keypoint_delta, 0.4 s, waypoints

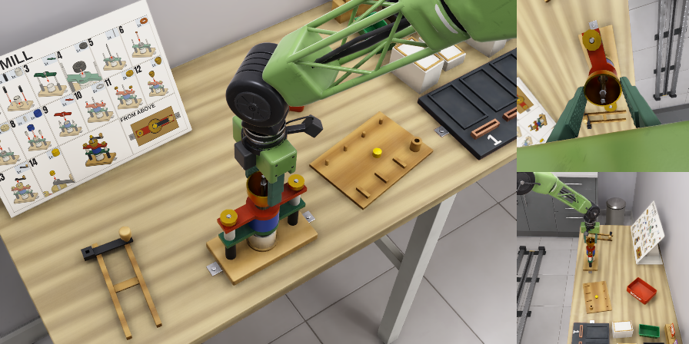R 15 923 673, 0 100 0, 55 0 -84, 56. Base. Camera 1099, 1 79 61, 100 -1 0

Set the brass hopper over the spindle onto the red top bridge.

R499506500503500495497500505 B500500500
